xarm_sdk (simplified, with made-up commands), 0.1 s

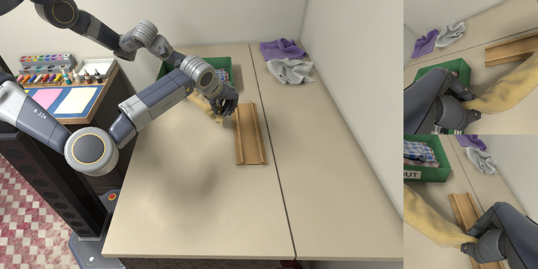R 598 20 121, -9 8 -99, 70 72 -1, 0, tips 15 36 125, 19 51 126, 4 50 126, -12 47 121, -27 49 109. L 484 177 122, 5 -11 -99, -90 -44 1, 2, tips 15 -34 125, 23 -50 126, 3 -52 126, -12 -47 122, -28 -49 109. Base. Camera 602 -631 641, -8 71 -70, 100 4 -7
right.set_servo_cartesian([598.5, 19.8, 121.4, -179.5, -7.0, 135.9])
right.set_gripper_position(0)
right.move_thumb(15.1, 36.0, 125.4)
right.move_index(19.3, 50.6, 125.6)
right.move_middle(4.3, 49.7, 125.9)
right.move_ring(-12.1, 46.6, 121.2)
right.move_little(-27.2, 49.3, 109.1)
left.set_servo_cartesian([484.1, 177.1, 121.7, 179.6, -6.9, -63.9])
left.set_gripper_position(20)
left.move_thumb(14.6, -33.8, 125.5)
left.move_index(23.0, -50.2, 125.6)
left.move_middle(3.1, -52.0, 126.4)
left.move_ring(-12.5, -47.0, 121.9)
left.move_little(-28.0, -49.5, 108.9)
base.move(0.0, 0.0, 0.0)

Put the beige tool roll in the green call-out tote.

right.set_servo_cartesian([598.6, 22.1, 121.6, -179.5, -7.0, 137.4])
right.move_thumb(18.2, 66.6, 112.4)
right.move_index(19.5, 34.0, 118.8)
right.move_middle(4.7, 42.4, 121.3)
right.move_ring(-12.1, 46.5, 121.2)
right.move_little(-28.0, 49.8, 109.0)
left.set_servo_cartesian([481.4, 177.2, 123.0, 179.5, -6.9, -62.9])
left.set_gripper_position(0)
left.move_thumb(18.3, -65.9, 112.3)
left.move_index(19.1, -34.0, 119.1)
left.move_middle(4.7, -43.8, 121.7)
left.move_ring(-12.4, -47.4, 121.8)
left.move_little(-27.9, -49.5, 108.9)
